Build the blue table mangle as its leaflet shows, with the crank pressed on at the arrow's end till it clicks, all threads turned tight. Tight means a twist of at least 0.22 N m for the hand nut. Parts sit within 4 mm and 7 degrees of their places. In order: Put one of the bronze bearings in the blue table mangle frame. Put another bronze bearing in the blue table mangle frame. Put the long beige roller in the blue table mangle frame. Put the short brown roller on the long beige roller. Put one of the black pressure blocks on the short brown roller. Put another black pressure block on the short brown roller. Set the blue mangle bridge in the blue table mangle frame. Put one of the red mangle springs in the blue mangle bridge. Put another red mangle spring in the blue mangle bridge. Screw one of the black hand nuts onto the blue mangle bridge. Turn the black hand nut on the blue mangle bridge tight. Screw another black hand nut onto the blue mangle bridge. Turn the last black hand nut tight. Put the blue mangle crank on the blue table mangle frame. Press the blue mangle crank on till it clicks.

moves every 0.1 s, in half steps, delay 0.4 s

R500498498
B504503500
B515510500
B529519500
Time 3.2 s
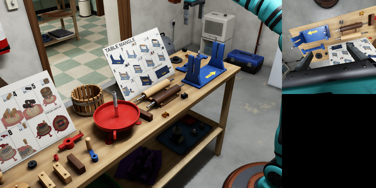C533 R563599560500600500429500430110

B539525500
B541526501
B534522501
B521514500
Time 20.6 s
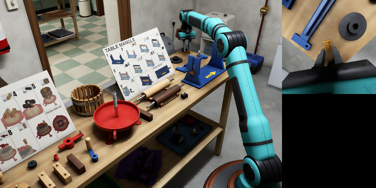C533 R575679656503598480401500483025

R555392412500416500500
R562400400500416500500
R568406392500414500500
R570408389500414500500
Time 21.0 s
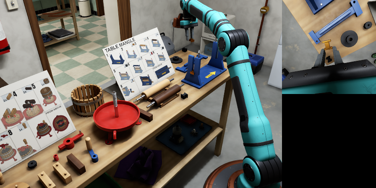C533 R579657651510598482413500450025

R570410387500414500500
R568412388500414498500
R564420390500414498500
R560434396500414498500
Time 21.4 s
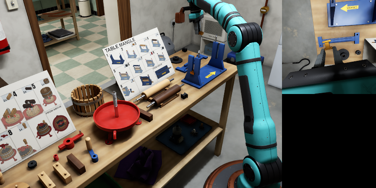C533 R589641635517598489447500415025

R556454406500414500500
R549482420500416500500
R538512435500416500500
R528546451500418500500
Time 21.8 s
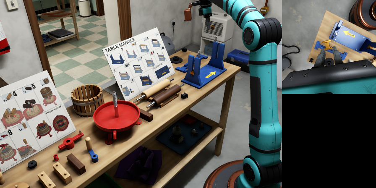C533 R600628618520598499493500400025

R517572465500424500500
R511584478500438500500
R505580486500456500500
R502562492500474500500
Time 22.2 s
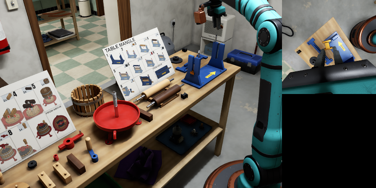C533 R608626605519598508540500408025

R500540494
R500520496
hold
hold
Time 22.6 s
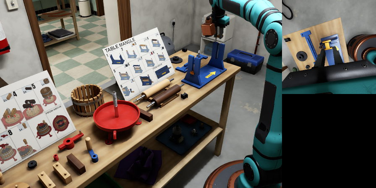C533 R610639602515598514568500427025

hold
hold
hold
hold
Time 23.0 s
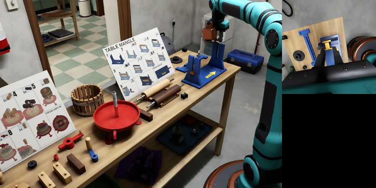C533 R610643602514598514571500429025

hold
R500502498502500498500
R500510498
R498522496504502498500
R498534496502502498500
R500552496
R500568498
R500582498
R500586496
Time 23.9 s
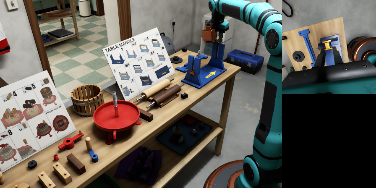C533 R610645602515598515571500429025

R500586496
R500582496
R500564496
R500544498
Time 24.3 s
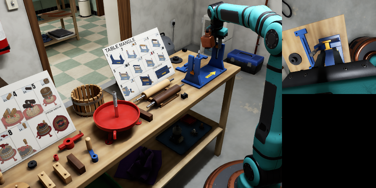C533 R610656602516598515570500429025

R500522498
hold
hold
hold
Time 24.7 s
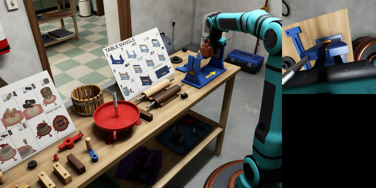C533 R610669602516597516570500429025

R500498498500500500511
hold
hold
hold
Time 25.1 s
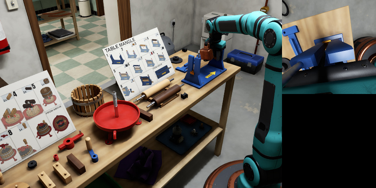C533 R610673602516597516570500429025

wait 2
R496480494
R492460490
R481428479
R471400469
R458372458
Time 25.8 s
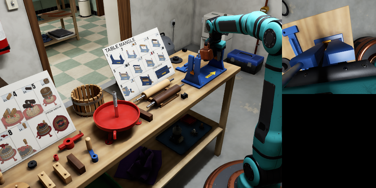C533 R610673602516598516570500429036

R446356448498500502526
R432354439
R419364431494500504500
R399386422494500504500
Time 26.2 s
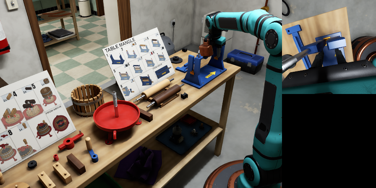C533 R607664600516598516570500429036

R381412416492500506500
R365444411492500506500
R355470409490500506500
R347494408490500506500
